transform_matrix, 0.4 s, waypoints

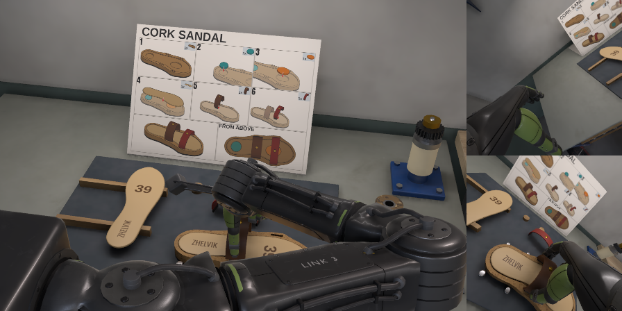R 468 -255 71, 0 0 -100, 100 -1 0, 71, tips 15 5 125, 23 91 126, 6 91 125, -10 42 56, -22 41 51. L 409 341 268, 0 0 -100, -100 0 0, 96, tips 15 12 123, 21 -106 124, 4 -106 125, -13 -107 122, -28 -104 102. Base. Camera -274 -358 790, 80 12 -59, 16 -99 1
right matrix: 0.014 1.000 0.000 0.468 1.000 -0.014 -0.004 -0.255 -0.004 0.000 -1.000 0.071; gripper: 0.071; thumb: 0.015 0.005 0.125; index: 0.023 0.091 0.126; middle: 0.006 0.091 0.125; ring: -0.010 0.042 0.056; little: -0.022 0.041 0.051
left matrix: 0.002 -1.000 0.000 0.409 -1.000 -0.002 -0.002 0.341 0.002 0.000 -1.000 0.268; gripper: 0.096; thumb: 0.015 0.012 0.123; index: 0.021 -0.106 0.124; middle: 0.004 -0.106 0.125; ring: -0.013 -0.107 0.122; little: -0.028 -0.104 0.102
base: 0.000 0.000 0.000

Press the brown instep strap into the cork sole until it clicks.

right matrix: 0.013 1.000 0.000 0.468 1.000 -0.013 -0.004 -0.255 -0.004 0.001 -1.000 0.066; gripper: 0.056; thumb: 0.016 0.036 0.121; index: 0.023 0.076 0.126; middle: 0.005 0.076 0.123; ring: -0.011 0.042 0.056; little: -0.021 0.041 0.051
left matrix: 0.002 -1.000 0.000 0.409 -1.000 -0.002 -0.003 0.341 0.003 0.000 -1.000 0.268
